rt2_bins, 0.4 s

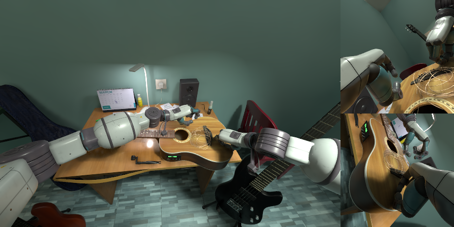R 589 -335 89, 31 -23 -92, 76 64 10, 0, tips 24 48 133, 28 68 135, 9 55 83. L 740 -201 140, 18 -68 -71, -19 68 -71, 5, tips 24 -40 133, 27 -76 135, 8 -54 93. Base. Head -6 40. Camera 225 -8 636, 76 -8 -64, -10 -99 0

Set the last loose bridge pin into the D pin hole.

0 128 129 151 128 128 128 255 128 127 128 128 128 128 128 128 130 128 128 128 128 128 128 246 128 128 128 128 128 128 128 128 128 128 128 128 128 128
